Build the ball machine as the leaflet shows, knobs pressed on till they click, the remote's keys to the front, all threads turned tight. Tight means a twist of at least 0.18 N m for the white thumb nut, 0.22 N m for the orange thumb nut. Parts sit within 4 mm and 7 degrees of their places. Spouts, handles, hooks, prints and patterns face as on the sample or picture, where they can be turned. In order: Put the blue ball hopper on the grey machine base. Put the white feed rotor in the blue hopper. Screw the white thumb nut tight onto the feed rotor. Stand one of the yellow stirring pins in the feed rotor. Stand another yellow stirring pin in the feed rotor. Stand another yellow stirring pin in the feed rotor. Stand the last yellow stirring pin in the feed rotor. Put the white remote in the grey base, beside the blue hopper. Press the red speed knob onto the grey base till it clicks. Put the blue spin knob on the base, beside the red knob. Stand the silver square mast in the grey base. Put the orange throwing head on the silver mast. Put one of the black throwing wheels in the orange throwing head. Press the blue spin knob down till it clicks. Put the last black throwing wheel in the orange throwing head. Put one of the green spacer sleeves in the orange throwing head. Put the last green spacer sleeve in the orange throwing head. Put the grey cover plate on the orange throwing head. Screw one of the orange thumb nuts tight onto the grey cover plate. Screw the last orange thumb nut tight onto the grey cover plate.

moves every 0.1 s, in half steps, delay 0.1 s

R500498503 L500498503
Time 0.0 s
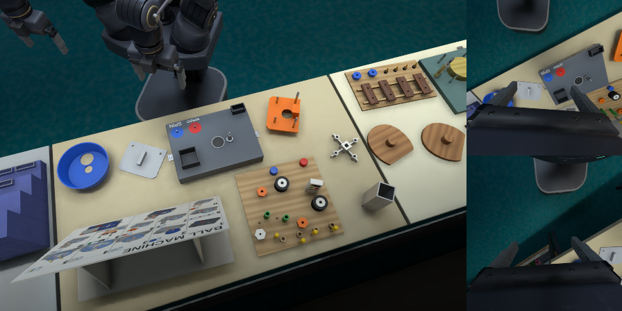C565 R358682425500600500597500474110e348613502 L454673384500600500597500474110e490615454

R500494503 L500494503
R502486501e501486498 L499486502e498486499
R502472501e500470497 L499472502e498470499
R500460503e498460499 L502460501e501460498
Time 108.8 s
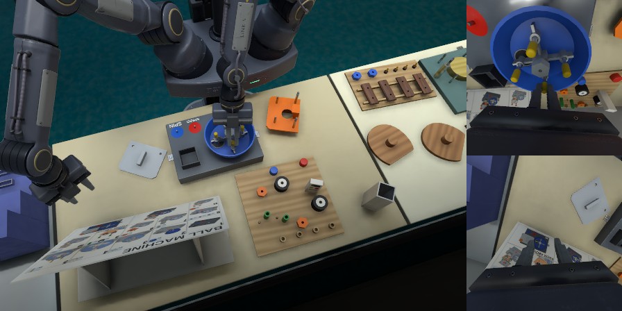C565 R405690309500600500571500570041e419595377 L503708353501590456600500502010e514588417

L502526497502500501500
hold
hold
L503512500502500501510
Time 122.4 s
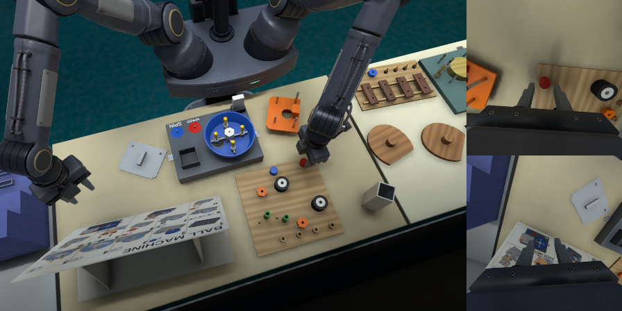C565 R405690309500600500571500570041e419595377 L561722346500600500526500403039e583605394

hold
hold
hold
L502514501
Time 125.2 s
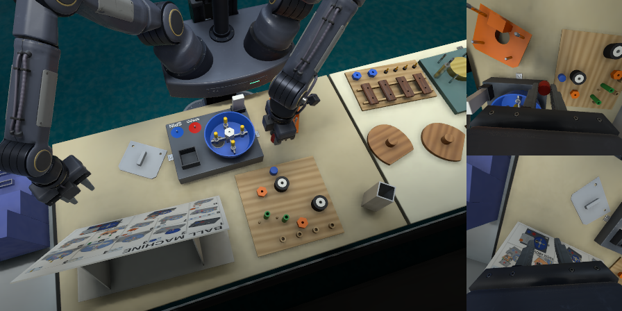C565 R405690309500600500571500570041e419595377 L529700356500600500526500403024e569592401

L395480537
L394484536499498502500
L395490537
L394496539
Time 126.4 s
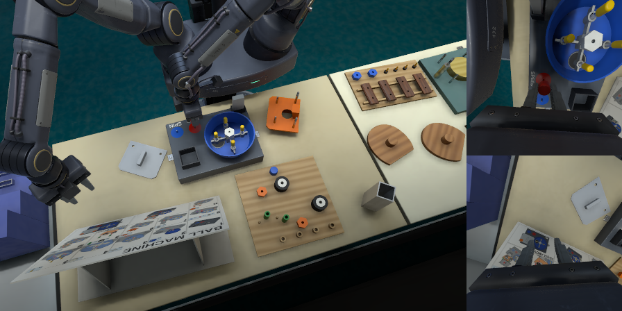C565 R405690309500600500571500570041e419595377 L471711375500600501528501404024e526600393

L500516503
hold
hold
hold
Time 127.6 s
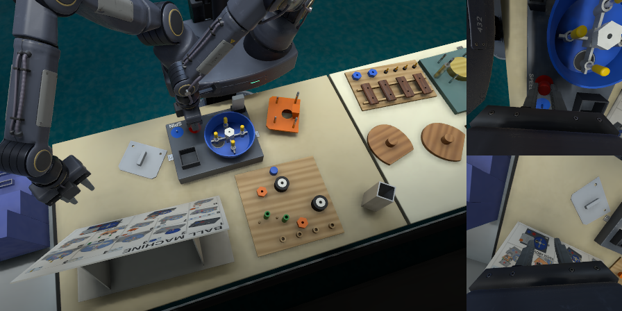C565 R405690309500600500571500570041e419595377 L471718375500600501528501404024e524603391

hold
hold
hold
L502502501
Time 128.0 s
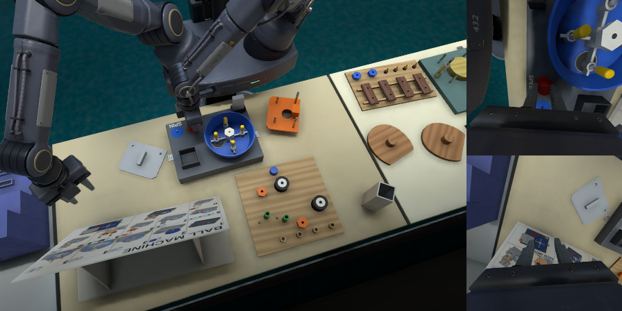C565 R405690309500600500571500570041e419595377 L471718375500600500528501404024e524603391

L500508500
L502512501
L500514503
L502520501
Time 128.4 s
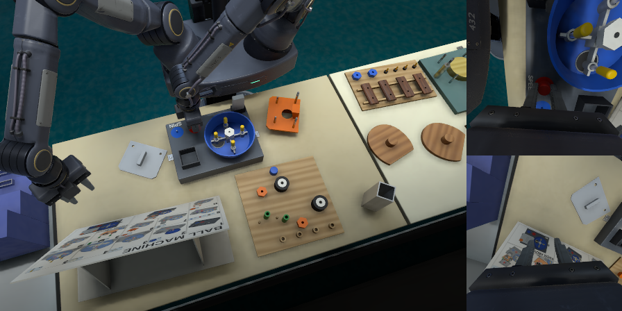C565 R405690309500600500571500570041e419595377 L471719375500600500528500404024e523603391

L502526501
hold
hold
L503516502
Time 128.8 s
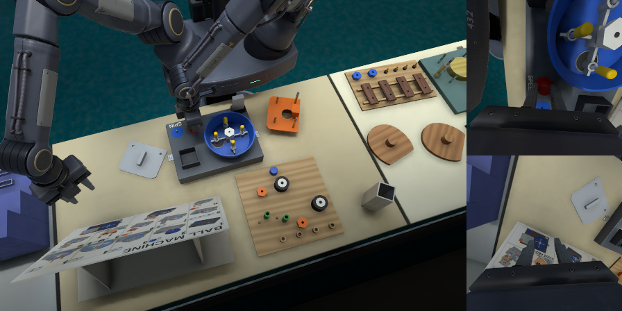C565 R405690309500600500571500570041e419595377 L471719375500600500528500404024e523604390

L503506502
L503500502
L503498502
L500496503
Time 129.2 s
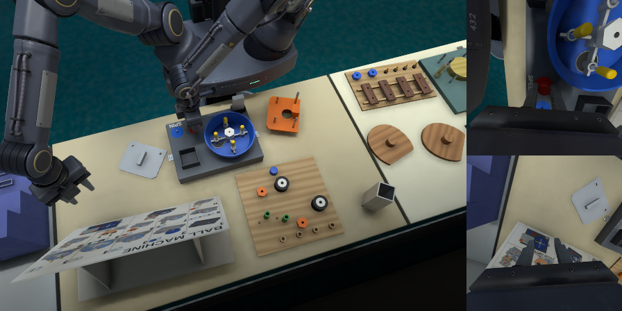C565 R405690309500600500571500570041e419595377 L471719375500600501528501404024e523604391

L500496503
hold
hold
L502496501
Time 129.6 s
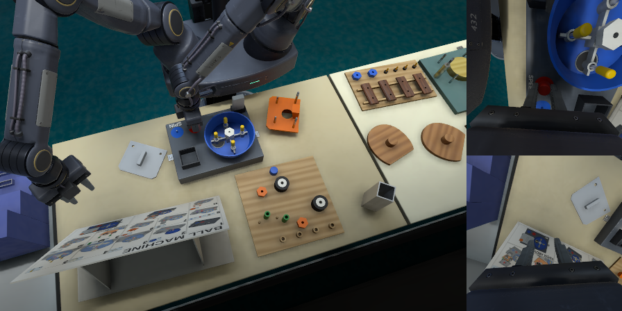C565 R405690309500600500571500570041e419595377 L471719375500600500528501404024e523603391

L502492501
hold
hold
hold
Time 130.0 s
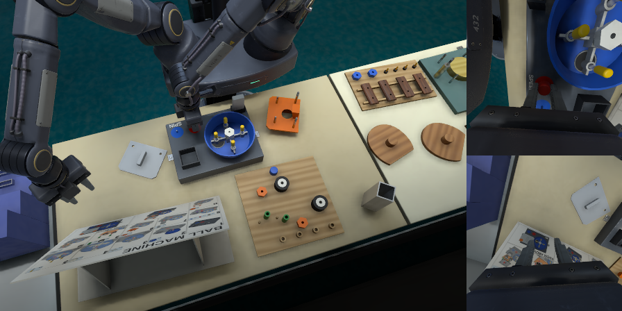C565 R405690309500600500571500570041e419595377 L471718375500600501528501404024e524603391

L500504503
L500510503
L500514503
L502516501
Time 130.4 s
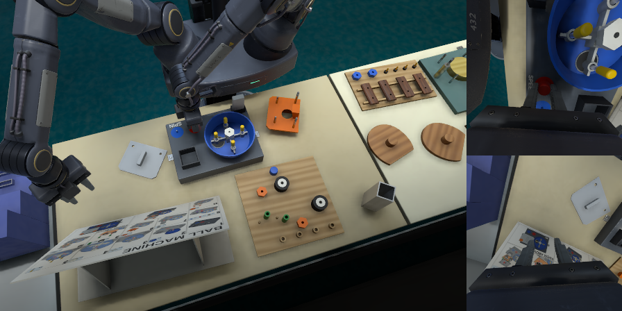C565 R405690309500600500571500570041e419595377 L471719375500600500528500404024e523603391

L502522501
L502528501
L503530502
hold
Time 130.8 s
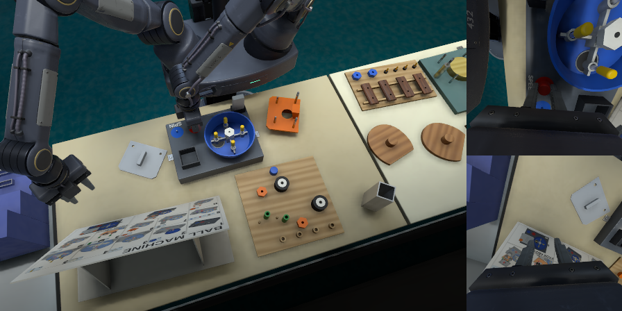C565 R405690309500600500571500570041e419595377 L471719375500600500528500404024e523604390

hold
hold
L503518502
L502506501
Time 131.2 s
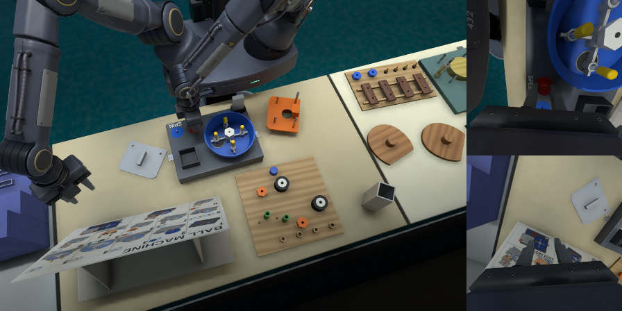C565 R405690309500600500571500570041e419595377 L471719375500600501528501404024e523604390

L502498501
L502494501497500500500
hold
hold
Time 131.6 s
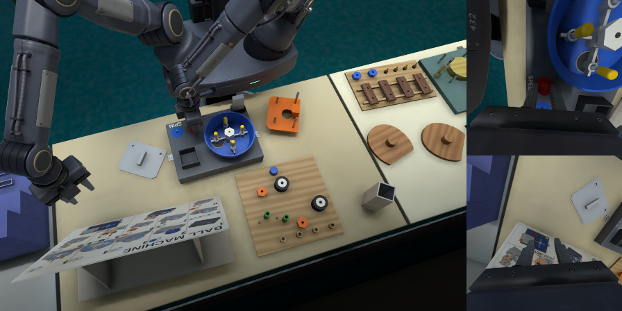C565 R405690309500600500571500570041e419595377 L471719375500600500528500404024e523603391

hold
L502496501
L502496501500500500510
hold
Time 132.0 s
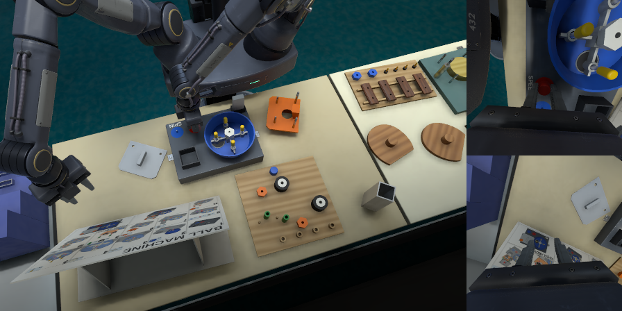C565 R405690309500600500571500570041e419595377 L471719375500600501528501404024e523604391

hold
hold
hold
hold
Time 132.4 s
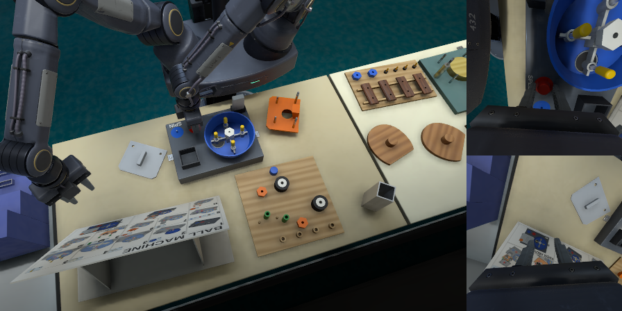C565 R405690309500600500571500570041e419595377 L471719375500600500528500404034e523603391

hold
hold
L504474501500498500505
L510444497500496500500
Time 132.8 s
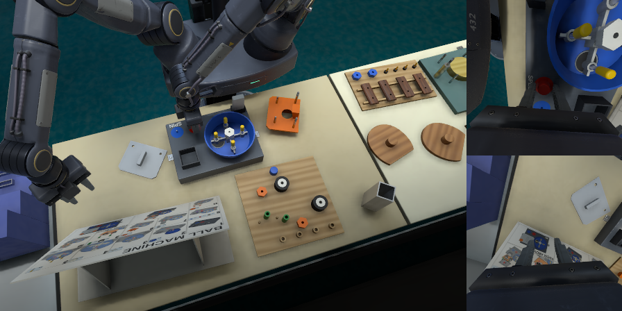C565 R405690309500600500571500570041e419595377 L472717375500600500528500404034e524602391

L526422489499486502500
L543416479498476499500
L564424468500464500500e568464523
L578440458500456500500
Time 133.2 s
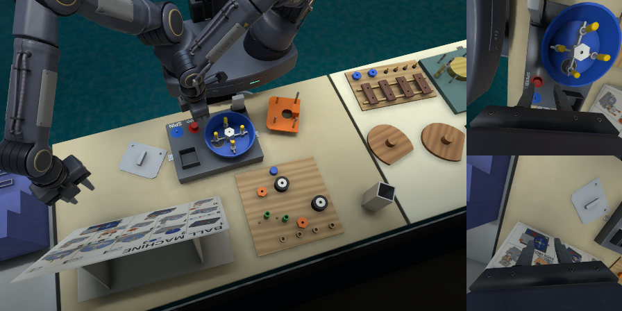C565 R405690309500600500571500570041e419595377 L480700370500600500544500410039e536593397

L590464452500450500500
L594480450500448500500
L596494447500446500500
L596506447500444500500
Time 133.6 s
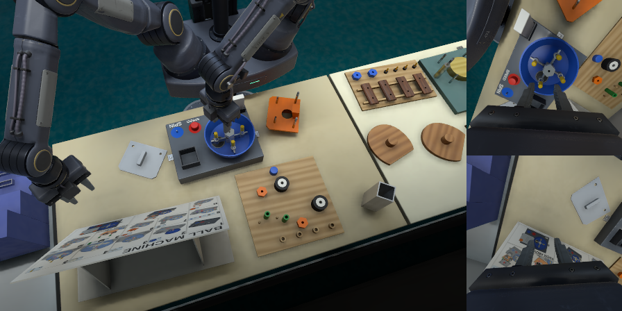C565 R405690309500600500571500570041e419595377 L502695357499600500578500438039e548590400

L594516450500446500500
L593524452500448500500
L592534449498448499500
L586542451498452499500
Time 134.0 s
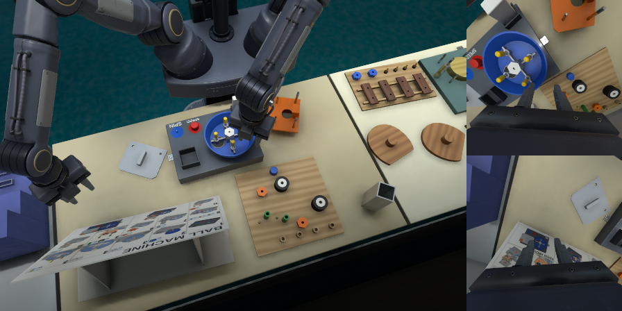C565 R405690309500600500571500570041e419595377 L519701348499600500595500468039e555592398

L582554456500454500500
L572562464500460500500
L552568476500472500500
L527566487498484499500
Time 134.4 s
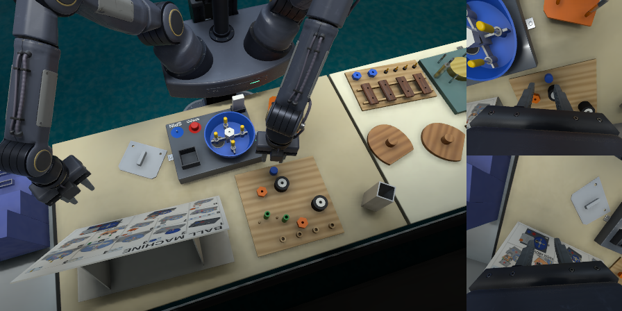C565 R405690309500600500571500570041e419595377 L534714339499600500600501497039e558600390

L511550496
L503534500
L502516501
L500504503500500500500
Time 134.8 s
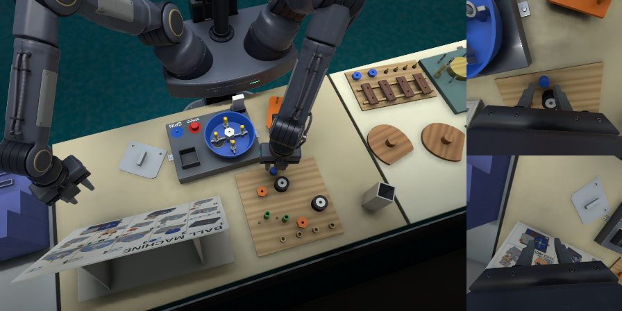C565 R405690309500600500571500570041e419595377 L536722338500600500600500500039e556604386

hold
hold
hold
hold
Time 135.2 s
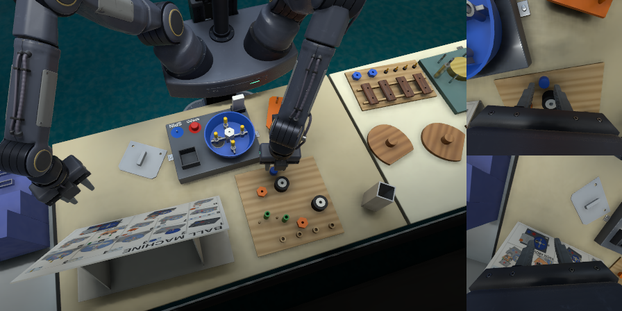C565 R405690309500600500571500570041e419595377 L536722338500600500600500500039e556604386

hold
hold
hold
hold
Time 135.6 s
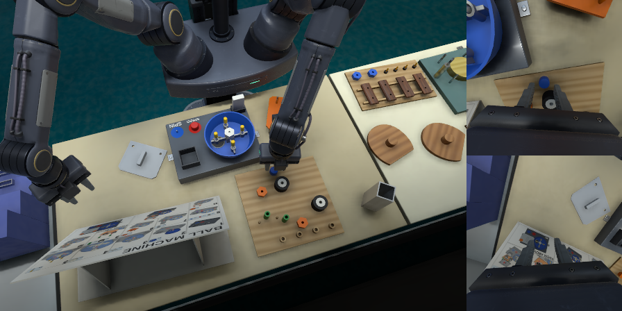C565 R405690309500600500571500570041e419595377 L536722338500600500600500500039e556604386

L502514501
L502530501
L502534504
L502526504
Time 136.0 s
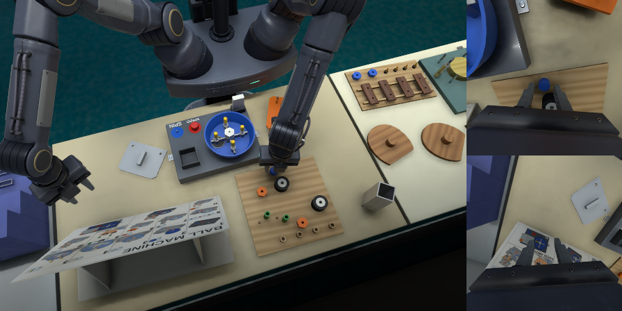C565 R405690309500600500571500570041e419595377 L536728338500600500600500500039e556607383

L500514503
hold
hold
L500500503500500500461
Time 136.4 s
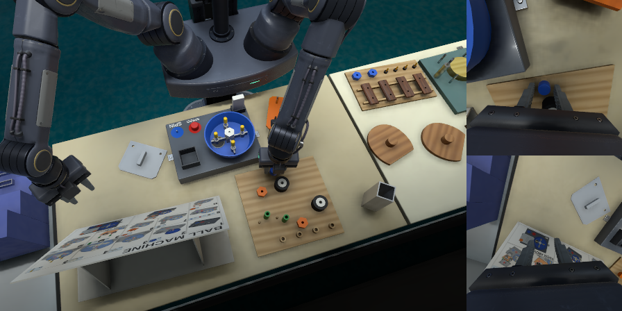C565 R405690309500600500571500570041e419595377 L536729338500600500600500500039e555608382

hold
hold
L503498502
hold
